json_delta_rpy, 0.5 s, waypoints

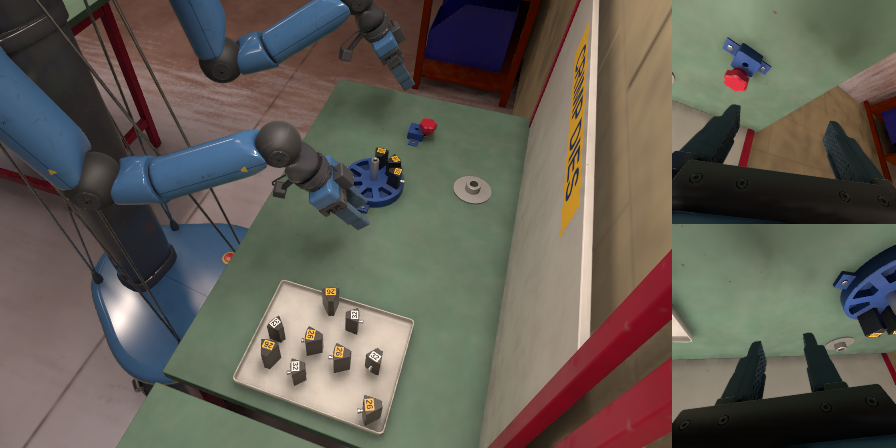R 548 84 105, 53 31 -79, -50 86 0, 44. L 457 500 145, 42 32 -85, -60 80 0, 94. Camera 788 -462 800, -30 56 -78, 88 47 0

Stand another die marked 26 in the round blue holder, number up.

{"right": {"position": {"x": 11.1, "y": -169.3, "z": -21.8}, "rotation": {"roll": -0.3, "pitch": -0.2, "yaw": -0.8}}, "left": {"position": {"x": 0.0, "y": -0.2, "z": 0.1}}}
